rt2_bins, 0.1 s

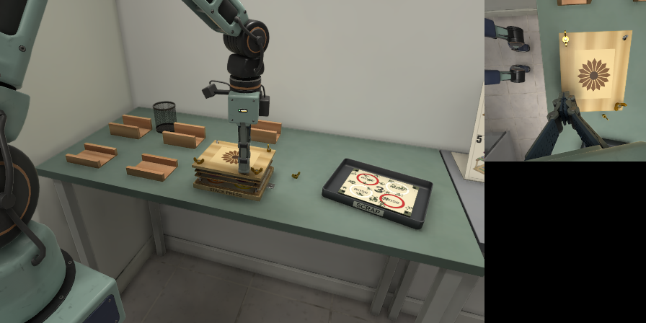R 504 -97 92, 0 0 -100, 95 33 0, 0. Base. Camera -83 -358 478, 79 36 -51, 42 -91 1

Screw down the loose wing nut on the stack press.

0 135 131 130 128 128 128 255 128 128 128
